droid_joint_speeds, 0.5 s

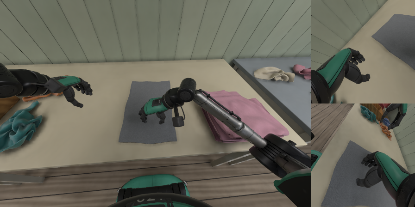R joints 38 36 -43 124 61 -78 -15, 382 -21 51, 0 0 -100, 25 97 0, 56, tips 15 12 124, 21 81 126, 4 84 125, -13 84 122, -27 92 108. L joints 53 87 -46 132 65 -55 38, 460 258 139, 7 -4 -100, -97 24 -7, 49, tips 15 -15 125, 21 -79 125, 4 -80 125, -13 -80 121, -27 -82 109. Torso joints 219. Base. Head -5 42. Camera 149 -7 463, 63 -6 -78, -9 -100 1

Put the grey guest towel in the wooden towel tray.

[-0.15, 0.12, 0.14, 0.18, -0.30, 0.02, 0.56, 0.51, 0.000, 0.005, 0.000, -0.001, -0.004, 0.000, 0.000, -0.001, 0.000, 0.000, -0.002, 0.000, 0.000, -0.011, -0.001, 0.07, -0.38, -0.13, 0.04, -0.32, -0.28, 0.28, 0.49, 0.000, 0.000, 0.000, 0.000, 0.000, 0.000, 0.000, 0.000, 0.000, 0.000, 0.000, 0.000, 0.000, 0.000, 0.000, 0.000, 0.000, 0.000, 0.000, 0.00, 0.00]
